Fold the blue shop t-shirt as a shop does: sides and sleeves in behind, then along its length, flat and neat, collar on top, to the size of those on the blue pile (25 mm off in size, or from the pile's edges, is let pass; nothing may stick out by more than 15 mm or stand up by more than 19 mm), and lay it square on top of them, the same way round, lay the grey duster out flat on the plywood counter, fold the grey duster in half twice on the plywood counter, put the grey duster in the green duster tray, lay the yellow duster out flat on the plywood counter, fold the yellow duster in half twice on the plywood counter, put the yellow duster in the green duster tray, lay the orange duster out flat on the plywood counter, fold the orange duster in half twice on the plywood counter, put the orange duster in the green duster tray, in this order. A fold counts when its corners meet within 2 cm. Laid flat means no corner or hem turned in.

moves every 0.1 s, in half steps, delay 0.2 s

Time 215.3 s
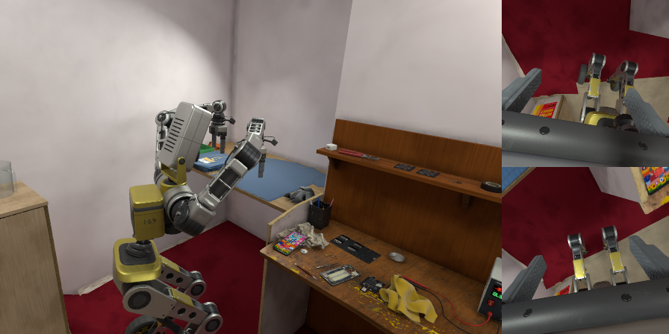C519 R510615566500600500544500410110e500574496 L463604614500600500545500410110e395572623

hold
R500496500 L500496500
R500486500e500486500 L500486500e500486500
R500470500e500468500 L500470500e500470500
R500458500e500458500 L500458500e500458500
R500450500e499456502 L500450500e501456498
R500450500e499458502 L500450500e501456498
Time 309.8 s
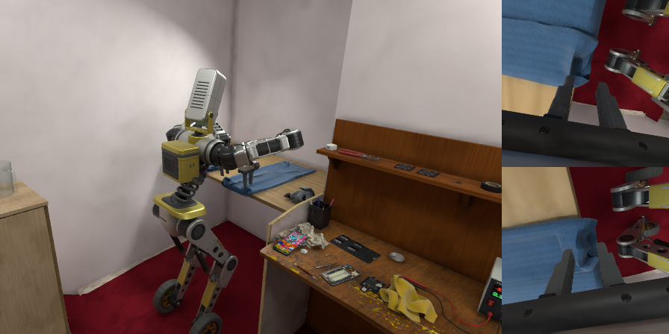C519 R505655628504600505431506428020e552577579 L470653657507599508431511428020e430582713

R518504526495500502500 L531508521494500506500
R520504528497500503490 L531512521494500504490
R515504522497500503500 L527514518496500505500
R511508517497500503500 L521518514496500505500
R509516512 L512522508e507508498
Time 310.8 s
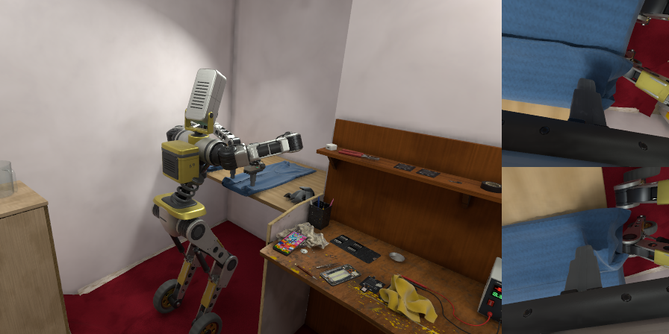C519 R511661637500600500430500428000e552581583 L481662664500600500430500428000e432589714

hold
hold
hold
B494500500
B481500499
B465500499
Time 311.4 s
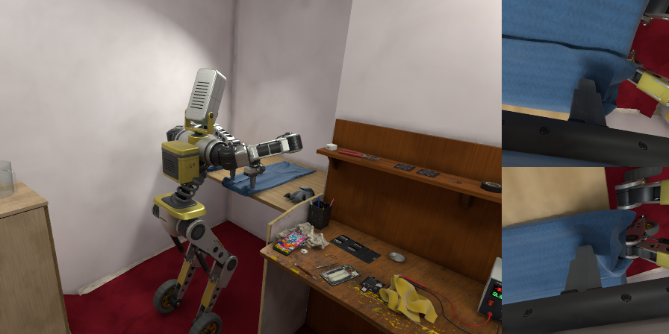C519 R511664637500600500430500428000e552582585 L481664664500600500430500428000e432591714

B453500499
B449500500
B453500500
B464500499
L502502501 B480500499
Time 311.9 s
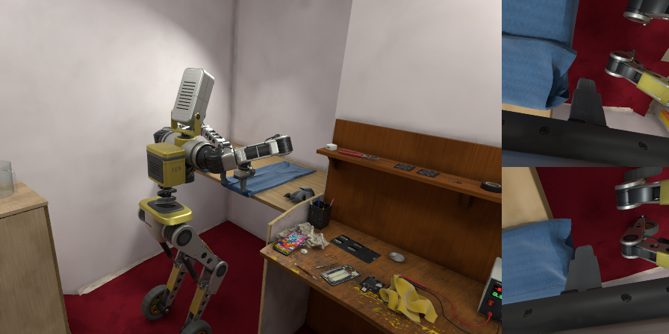C519 R496664622500600500430500428000e539582571 L466664649500600501430500428000e419591700

hold
hold
hold
hold
hold
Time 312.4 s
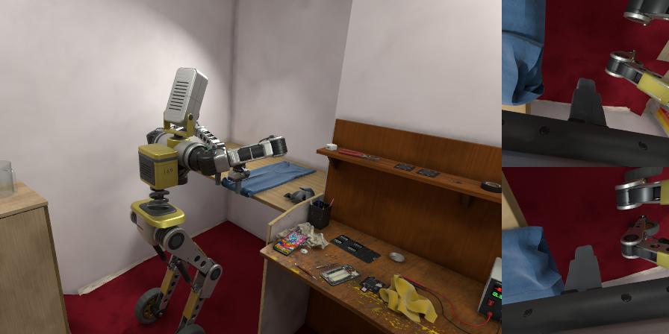C519 R491664616500600500430500428000e532582563 L461664643500600500430500428000e412591693

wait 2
R500494500 L500494500
R500482500e500482500 L500482500e500482500
R500466500e500466500 L500466500e500466500
R500454500e500456500 L500454500e500456500
R500448500e499454497 L500448500e498454499
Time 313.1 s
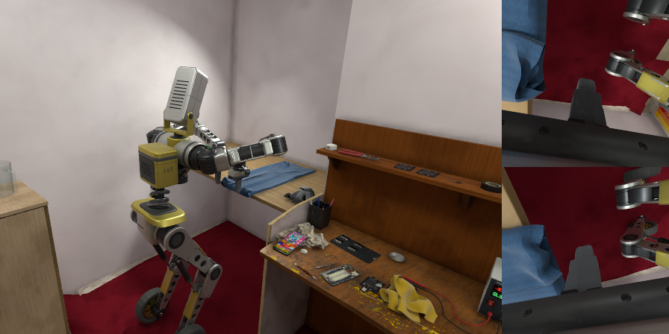C519 R491661616500600500430500428000e532581563 L461661643500600500430500428000e412589693

R500456500e501458498 L500456500e500458500
R500458500e500458500 L500458500e500458500
R500458500e500456500 L500458500e500458500
R500458500e500458500 L500460500e500458500
R500460500e500460500 L500460500e500460500
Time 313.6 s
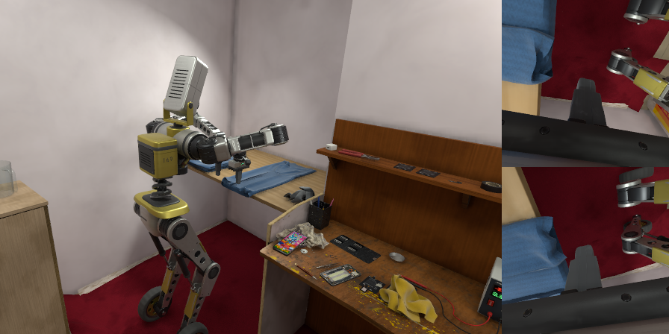C519 R491648616500600500430500428000e532569563 L461648643500600500430500428000e412577693

R500462500e499462502 L500462500e500462500
R500472500e501466504 L500472500e503466499
R500488500e501480504 L500488500e503480499
hold
R500500500 L500500500
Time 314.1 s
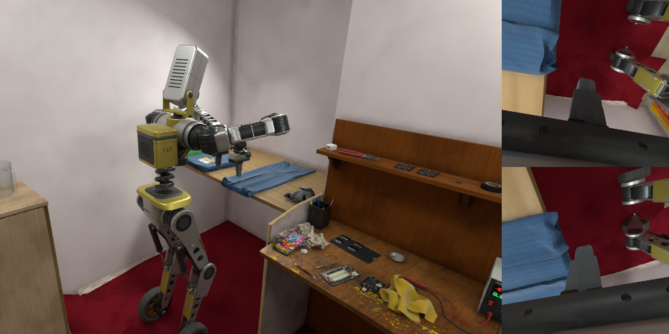C519 R491639616500600500430500428000e532558563 L461639643500600500430500428000e412566693

hold
hold
L493520514508504490510
L486542529516510480517
L482550534519512475500
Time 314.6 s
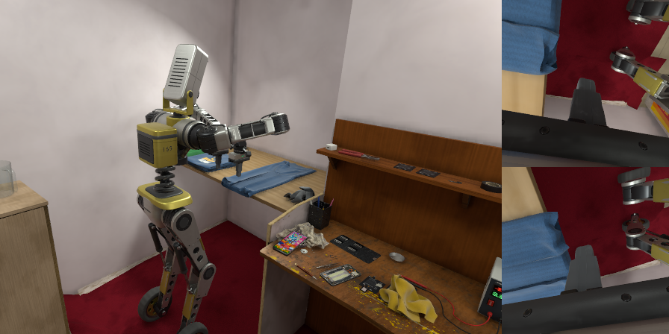C519 R491639616500600500430500428000e532557563 L461639644501600501430502429000e412566693

L484548534519512475508
L485546531519512477500
L485542531519512477508
L486538529519512475500
L486536527519512475509
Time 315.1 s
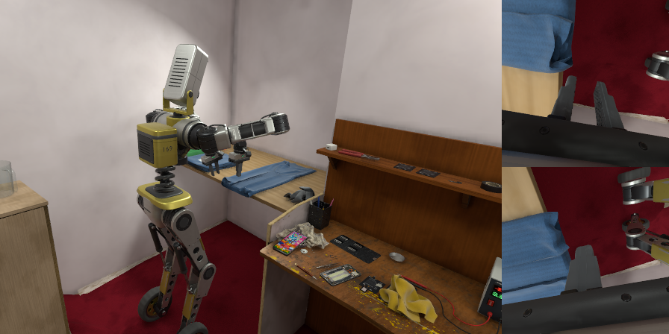C519 R491639616500600500430500428000e532557563 L457653653524596517426529439033e405571697

L488532523519512475500
L488528523519512475508
L488524521519512475500e449554501
L490518518519510475504e439560499
L490514516517508476500e436556494
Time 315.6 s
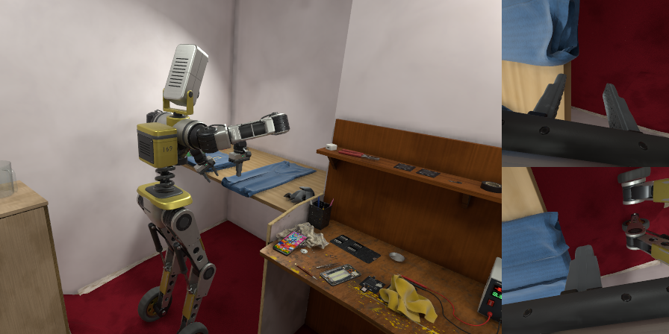C519 R491639616500600500430500428000e532557563 L453662659548583528430556455050e395582699

L490512516515506476504e435548492
L490512516514506473500e433544487
L489510513511506474505e434538483
L489508513513506475500e438532482
L491508514513506475504e443530480
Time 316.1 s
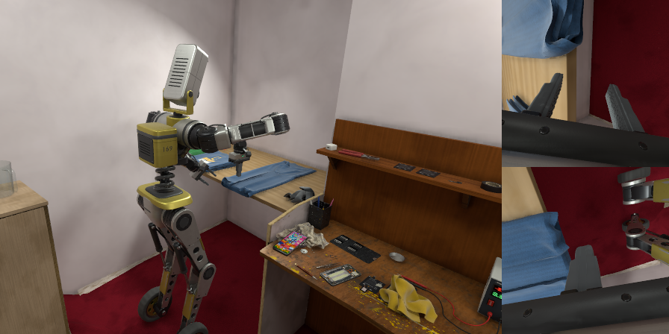C519 R491639616500600500430500428000e532557563 L450666664569563535445577469063e374598696

L492508512513506475500e449528478
L492508512513506475504e457524478
L490508509511506474500
L493506508511506474505
L493504508513506475500
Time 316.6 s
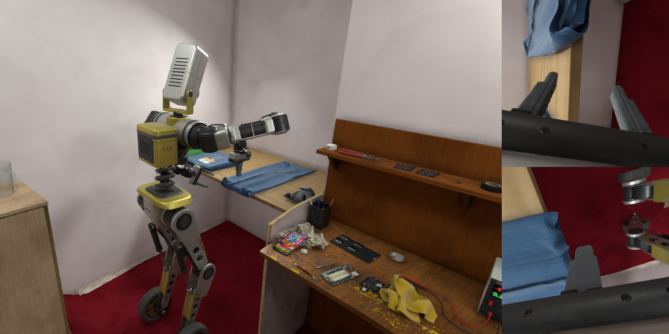C519 R491639616500600500430500428000e532557563 L448668667582543538461590481071e363604692

L494502506513506475504
L494502504513506475500
L497502503511506476500e493524485
L499500502507504486500
hold
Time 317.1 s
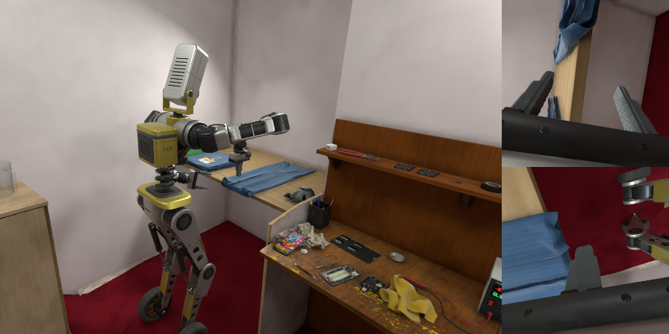C519 R491639616500600500430500428000e532557563 L446669669591518536483598493080e361609689

hold
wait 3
R497502501501500503500
R489506500502502507500
R478512503504506514500
R466516505505510521500
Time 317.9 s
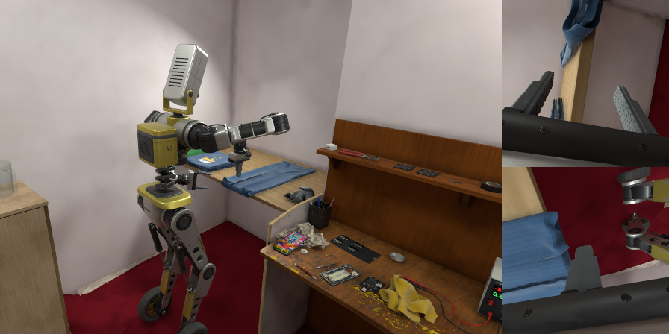C519 R491639616499600501430500428000e532557563 L446669669592514536487599495080e360611687

R458520506506512525500e506522494
R447522507508516532500e505524493
R439520510509520539500e507532487
R433516515512526545500e509542480
R432510518512530549500e509546475
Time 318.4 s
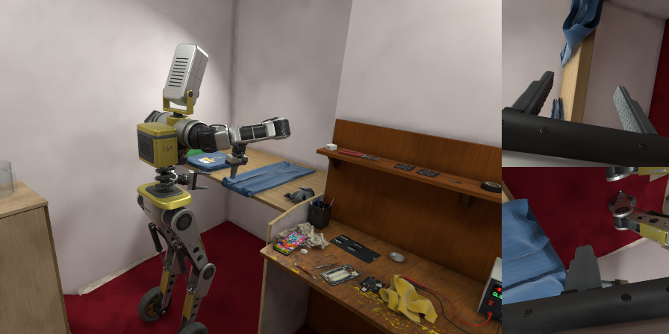C519 R481644618479598507425488435000e534563562 L446669669592514536487599495080e360611687

R433504521511536553500e508548471 L498502499
R438496525510540556500e504552472
R447490530512546557500e504550465
R461486533510552556500e501554460
R478484532509554558500e498554457
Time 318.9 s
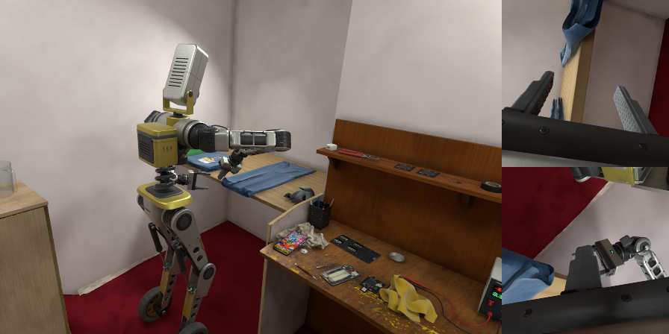C519 R463646623443577528421457457000e535575556 L446669669592514536487599495080e360611687

R495484532507558558500e497550454
R515486531507562553500
R532490524505562551500
R550498515503564546500
R564508506500566542500e488530457
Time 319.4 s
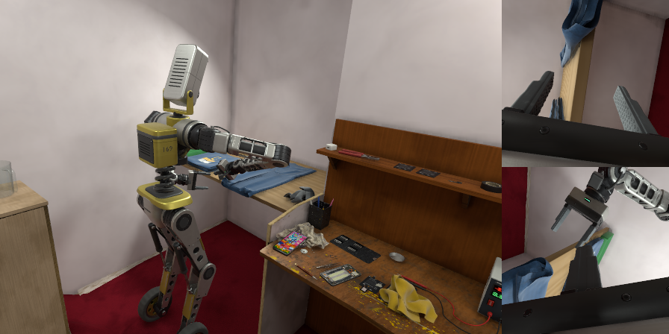C519 R459642632437540567439421490000e535588545 L446669669592514536487599495080e360611687

R570516495499564538500e486526461
R576520484499562532500e485524459
R578524472499560527500e484520460
R575528463498556523500e486516463
R569530456498552518500e487514470
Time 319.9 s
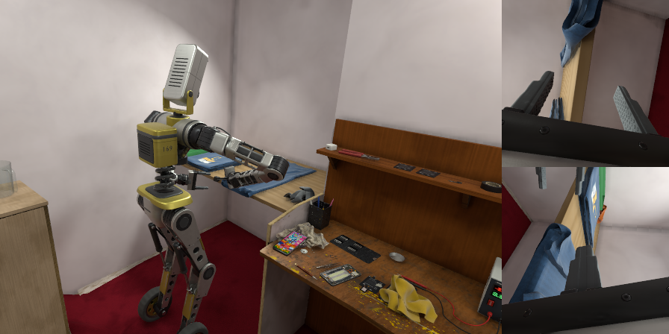C519 R476644632476522594475404516000e531597533 L446669669592514536487599495080e360611687

R561528454497546516500
R555524454496540511500
R545520457497534508500
R534516463498528506500
R525512473499520504500
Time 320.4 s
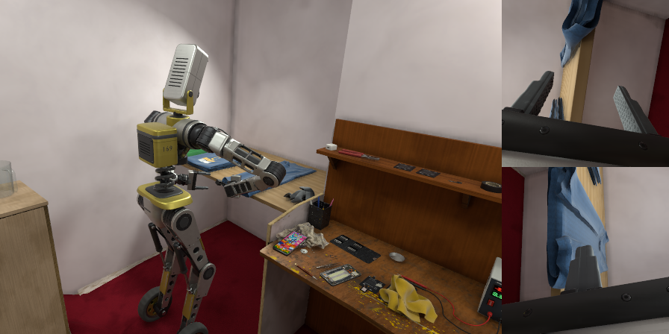C519 R494652620517524596501403524000e527600524 L446669669592514536487599495080e360611687

R517508481497512501500
hold
R501502498500502500500
hold
hold
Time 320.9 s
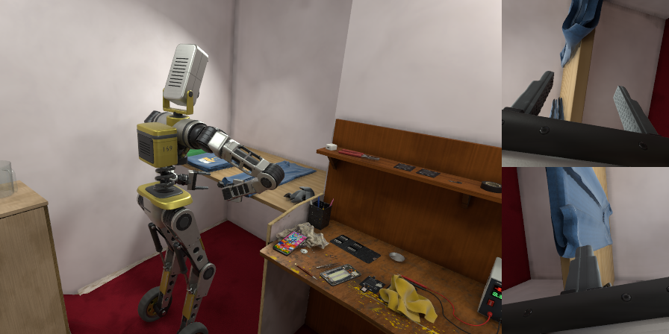C519 R500655613531526591508403525000e525601520 L446669669592514536487599495080e360611687

hold
hold
R501506504503500499512 L511500493
R502514507504500499524 L522500485501500498500
R502518507507500498500 L526500480
R501520509507500498512 L524500479501500498503
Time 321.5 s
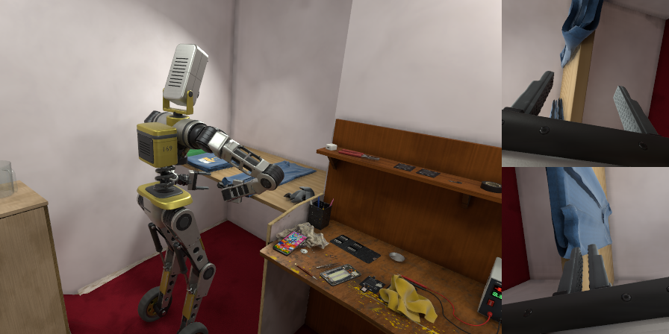C519 R500656614532525592508403523023e525602521 L447669668592514536487599495080e360611687

R499520508505500498500e501516522 L524500481
R501518509505500498513 L525500483501500498500
R502518507507500498500 L526500482
R502520507507500498512 L524500479501500498500
R501518509505500498500 L524500481501500498500
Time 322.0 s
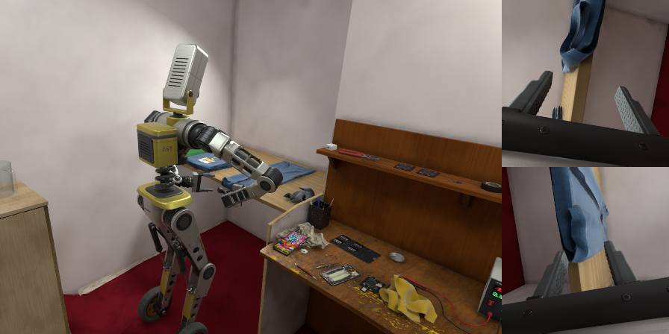C519 R500661616532518593506402517049e525607526 L454669663593512536489599496083e366616686

R501518509504500499512 L526500482
R502518507507500498500 L526500482501500498500
R502520507507500498512 L524500481501500498503
R499520508505500498500 L524500481501500498500e526514492
R500516506505500498500 L523500483501500498500
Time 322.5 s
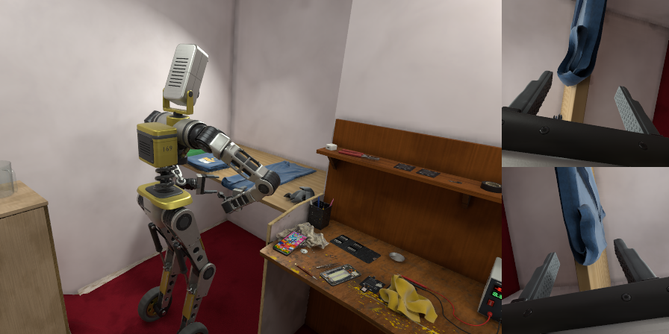C519 R501666618532512594504401511085e523612530 L461669657593510536491600497084e371621683

R501510504 L515500488
hold
L500500500
R500500500
hold
hold
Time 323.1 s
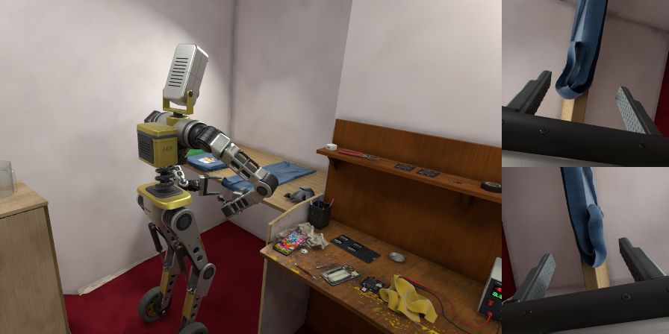C519 R500669620532509594503400508085e522615532 L465669654593509536492600497086e376624681

R502500501
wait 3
R507500517 L516498508500500500497
R512498532500500500497 L531496515500500500496
R514496537 L534496516
R512494532 L529494514
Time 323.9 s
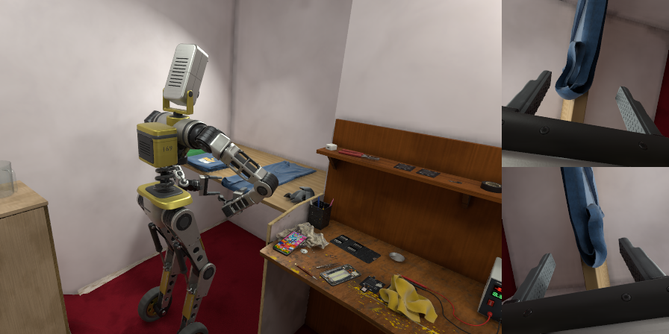C519 R501669621532509594503400508085e522615533 L466669655593509536492600497083e376624682

R508492524 L524492511
R505490517500500500497 L516492508500500500497
R505486510495500502500 L509488503499500504500
R502484505490500503500e513480500 L506482502497500509500
R501482503489500502500 L503480503496500511500
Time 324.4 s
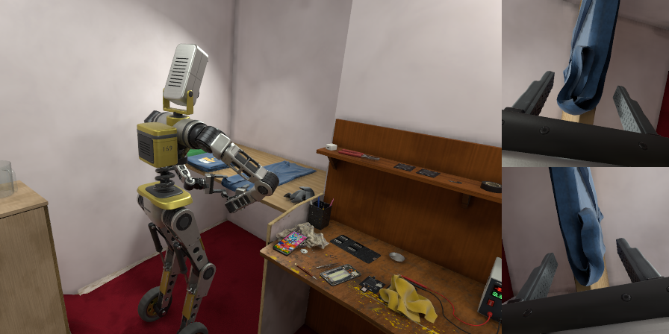C519 R504667628532509594503400508079e523615536 L473667658593509536492600497079e380623682

R501482503488500504496 L504482501496500511496
R501484503485500505500 L504484499493500514500e505478517
R501486504483500507500 L504486501491500518500
R501488504481500506500 L504488501493500519500
R499488504479500505495 L503490499493500519495
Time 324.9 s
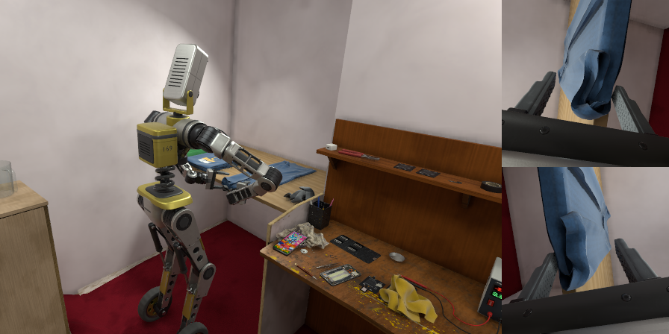C519 R505663630532521593507402519075e526609535 L474663659591520535481598493075e380619686

R501490503478500507500 L504490499491500520500
R502492505480500508496 L506490502491500520496
R504492508478500507500 L505494504492500523500
R504494508476500507500 L505496504492500523500
R502496505485500505500 L506496502495500515500
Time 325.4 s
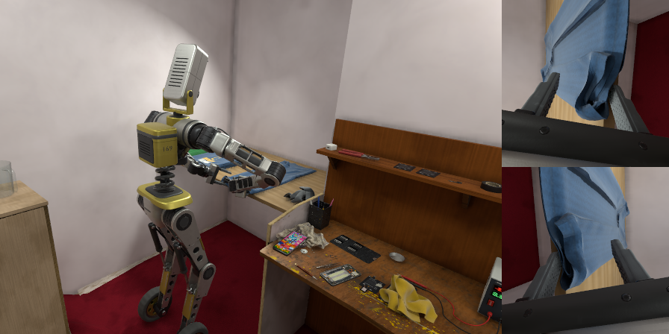C519 R505660631530540587513408537066e529603535 L475660659586539533463592486066e381613690

L502498501
hold
hold
hold
R501504498500500500489 L499504502500500500489
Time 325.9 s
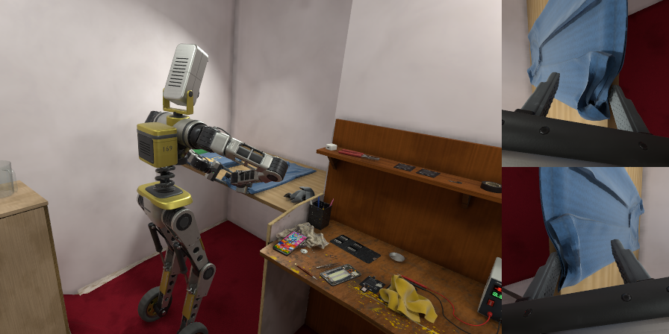C519 R505659632528550582517413547066e531599537 L476659659581550531453587482066e384610692

R501506498500500500478 L499506502500500500478
R501506498 L497506501
R501506498500500500488 L497506501498500499488
R501508496 L497508501
R501510496500500500488 L496510501500500500490
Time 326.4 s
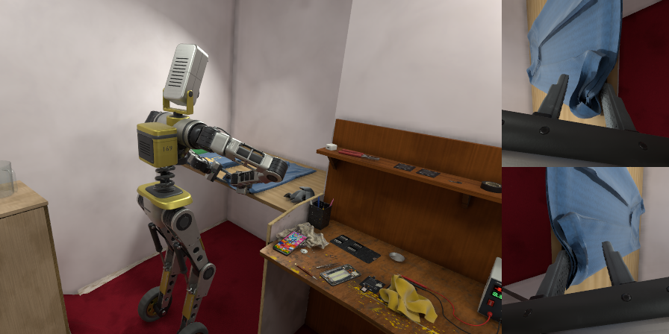C519 R505660631528550582517413547032e531600536 L476660660581550531453587482032e383610691

R501512496 L494512500502500501490
R499512496500500500490 L494512498500500500490
R498510493 L494510498500500500490
R498508493500500500495 L494510498500500500494
R498508493500500500495 L494508498500500500494
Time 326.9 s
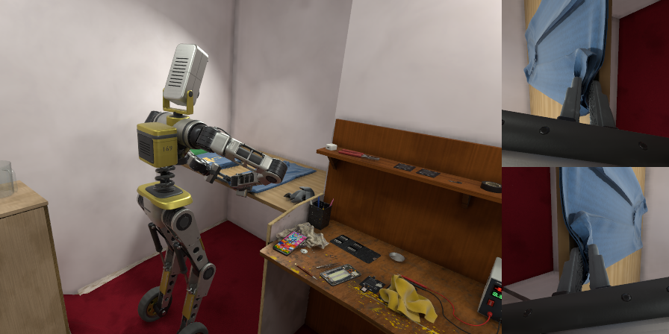C519 R506663630528550582516413547010e530601536 L475663659581550531453587482012e382611691

R498506495 L496506499
R499504497
hold
R500500500500500500490
hold
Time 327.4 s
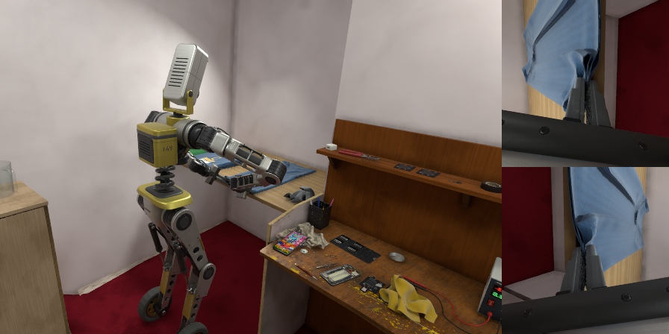C519 R505664629528550582516413547005e530602535 L474664659581550531453587482004e381612690

hold
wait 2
R499488497495500502500e507484505 L497488497499500504500e507486509
R497476497490500503500 L495476496497500509500e511478512
R497472497488500504500 L497472497496500511500
R496472494488500504500 L495472496496500511500
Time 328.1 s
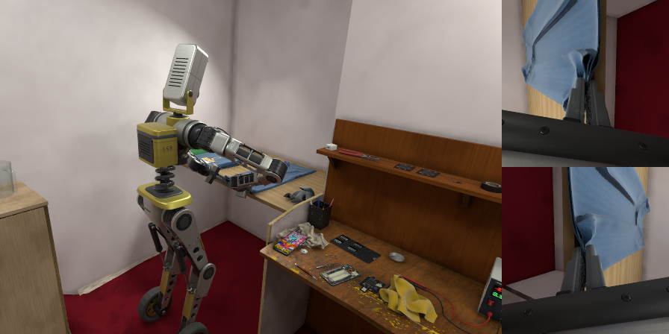C519 R505662629527552581517414549004e530601535 L473662659580552531452586482004e382611691

R495472496489500502500 L496472494496500511500
R495472496489500502500 L498472495496500511500
R495472496488500504500 L497472497496500511500
R496474494490500505500 L495474496495500509500
R499484497493500502500 L497484497498500506500
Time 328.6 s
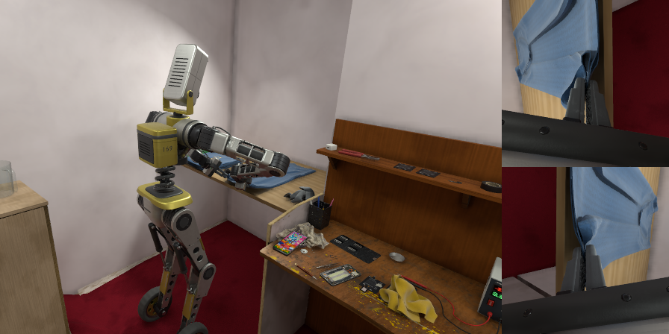C519 R504655628526561575520421558004e532594536 L472655658574561528443579478004e384605694

L501494498499500502500
R500500500
hold
hold
hold
hold
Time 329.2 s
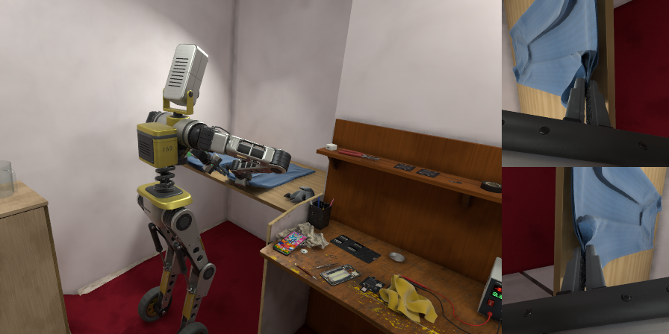C519 R503652627525564572521424561004e533590536 L472652657572564527440577477004e385602695

L499500502
hold
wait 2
R500494500490504511500 L500494500490496509500
R499488497480508520500 L496488499478492520500
R495482496476508525500 L495482496473492522500
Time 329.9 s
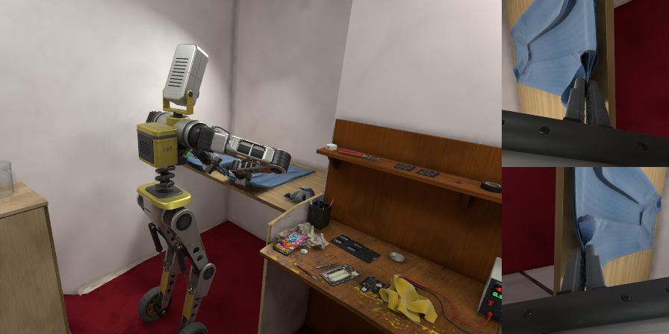C519 R503652627524566572522424562004e533590536 L472652657571565527439576476004e385602695

R492482493476508525500 L494482494475492523500e515462512
R491482490474508525500 L490482492475492523500
R491482488474508525500e505456517 L491482490473492522500
R489482488476508525500 L489482490473492522500
R488482487476508525500 L488480487475492523500
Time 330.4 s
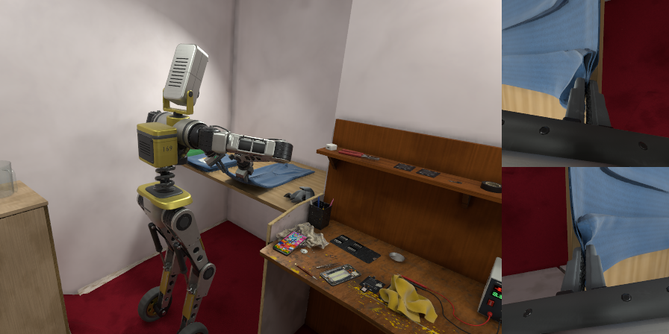C519 R502647625512583554542447573004e535581539 L470647656554583514428554456004e388594698

R488480487474508525500 L486480486475492523500
R486478486475508523500 L486480486476492521500
R484478484479506522500 L486480486477494517500
R483478483483506519500 L485478482479494516500
R481478481485506518500 L481476481482494515500
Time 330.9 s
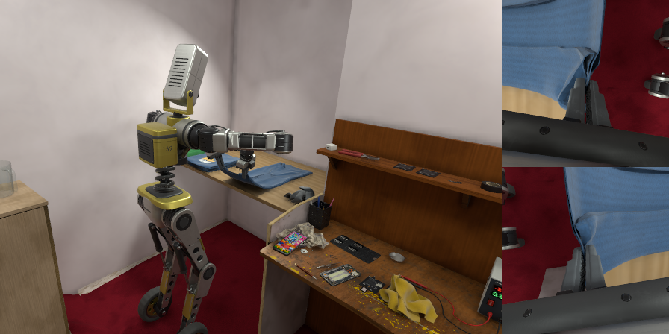C519 R498642622495594534557474578004e536572542 L466642653535594497424526441004e390588699

R480478478486504516500 L480476478483496513500
R477478475485504518500 L478476477483496513500
R476476472485506518500 L475476474482494515500
R474474472485506518500 L474476472482494515500
R471474468483506517500e498486493 L473474469483494513500e495488502
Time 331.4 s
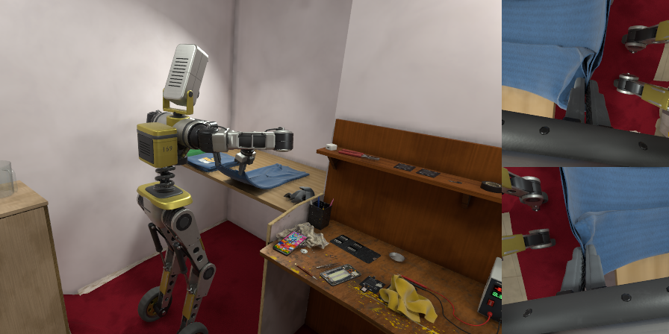C519 R493635616480596522563495577004e535570541 L461635647523596482425506434004e390585699

R469474468484504516500 L469474468483496513500e493490502
R469474468486504516500 L468474465483496513500e493494502
R466474465485506518500 L466474465482494515500e493496502
R465472462485506518500 L464470464480494514500e491492501
R463470459485504518500 L463470461481496512500
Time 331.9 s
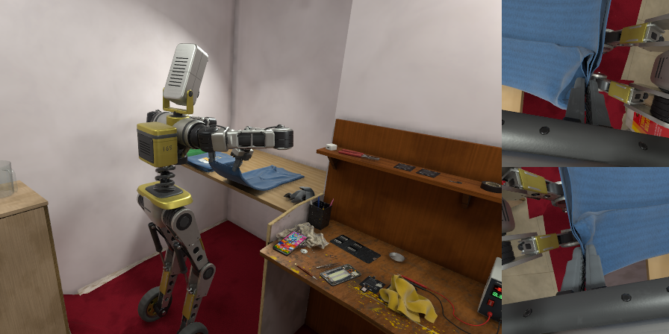C519 R485628608466594511566515573004e535567538 L453628638512594467429485431004e389583699

R465472462486504516500 L467472463483496511500
R478482477490504509500 L479482476490498509500
hold
R500500500499500502500
hold
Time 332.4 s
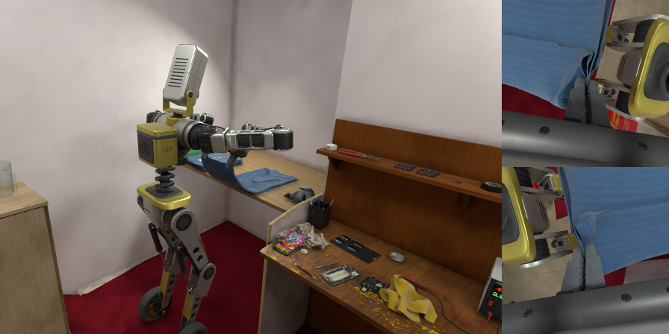C519 R477622599456590503566531568004e534567534 L445622630504590456434469432004e387582700

hold
hold
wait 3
R507484509503500499500 L508486507501500496500
R517470517506500496500 L517470517505498493500
R520466520506500494500 L520464522506498494500
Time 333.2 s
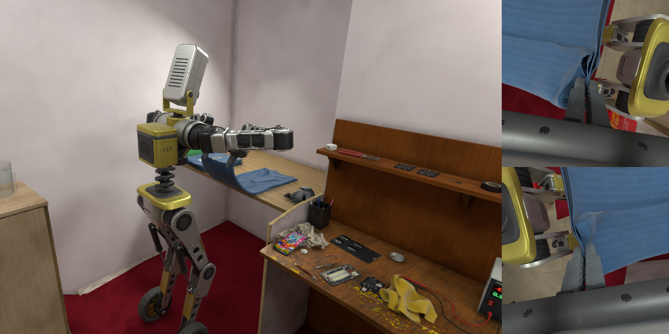C519 R477622600455589503566531568004e534567534 L445622630504590456434469432004e387582700

R520466520506500494500 L519466519506500494500
R520466520506500494500e497476503 L520466520506502494500
R520466520506500494500e497476503 L520466520506500494500
R520466520506500494500e498486506 L520466520506500494500
R519468517506500494500e498490506 L519468519506500494500
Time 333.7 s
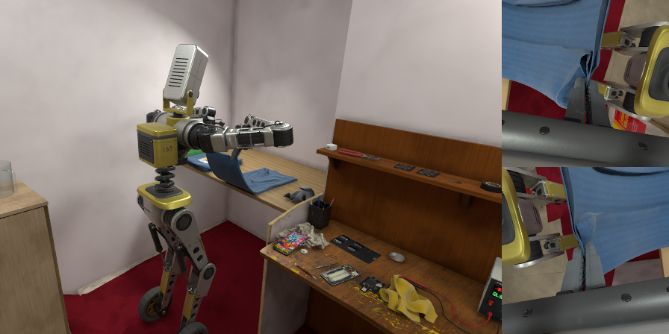C519 R483612605461591509568522570004e533563534 L451612636510592461432478430004e388577700

R511480510 L511480512
hold
hold
hold
B507500500
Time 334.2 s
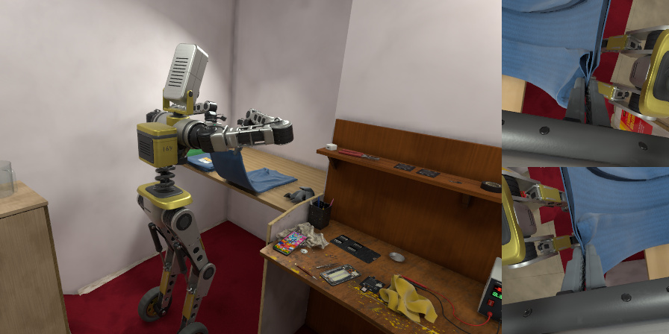C519 R486607608464592512568518571004e533560535 L454607639513592464431482429004e389573700

B520500500
B535500500
B546500500
B551500500
B547500500
